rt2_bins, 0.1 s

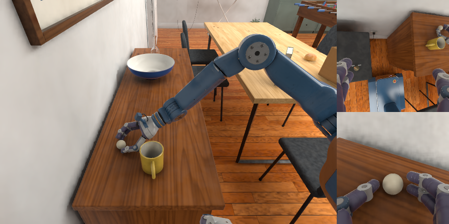R 767 -292 24, 84 25 -49, 37 -92 15, 44, tips 0 -31 145, 12 30 146, -12 30 146. L 564 208 327, 29 -32 -90, -11 -95 30, 126, tips 0 75 145, 12 -74 147, -12 -74 147. Camera 601 226 558, -1 -80 -60, -100 0 0

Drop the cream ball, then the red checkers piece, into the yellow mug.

0 128 128 128 128 128 128 184 128 129 128 128 127 128 128 127 128 128 128 128 128 128 128 0 128 128 128 128 128 128 128 128 128
